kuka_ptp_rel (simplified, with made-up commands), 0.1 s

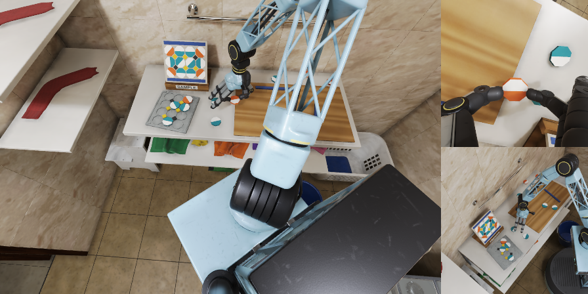R joints 56 40 31 119 -36 31 -71, 547 -279 68, 1 4 -100, 33 94 4, 41, tips 0 -32 159, 30 119 162, 0 32 161, -30 117 163. Torso joints 540. Camera -5 167 854, 40 -26 -88, -55 -84 0

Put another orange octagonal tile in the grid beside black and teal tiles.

PTP_REL {A1 -2.76, A2 -0.36, A3 -0.01, A4 0.84, A5 -0.39, A6 -0.42, A7 1.94}
GRIP(26.1)
